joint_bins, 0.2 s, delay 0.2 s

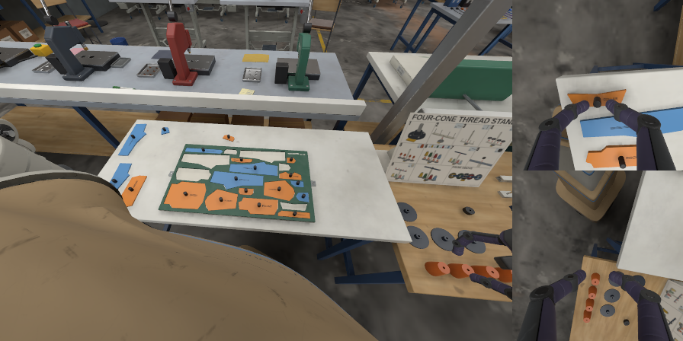R joints 118 55 -122 120 -75 9 119, 328 -356 181, 0 0 -100, 84 54 0, 34, tips 0 -26 146, 0 25 146. L joints 94 110 -130 65 -56 13 -108, 30 720 28, 0 0 -100, 93 37 0, 24, tips 0 20 146, 0 -20 147. Torso joints 565. Base. Head 28 56. Camera 78 35 602, 49 26 -83, 47 -88 0

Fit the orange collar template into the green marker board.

128 128 128 128 128 128 128 69 128 128 128 128 128 128 128 128 127 127 129 129 128 18 128 125 128 128 130 128 128 128 128 128 128 128
